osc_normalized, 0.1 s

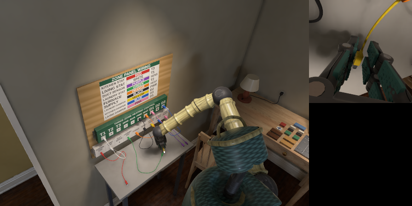R 725 -20 56, 22 -26 -94, -10 -96 24, 19. Camera -235 454 1332, 72 -29 -63, -34 -94 5

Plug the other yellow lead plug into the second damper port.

[-0.004, 0.001, -0.009, -0.007, -0.001, -0.001, 0.66]
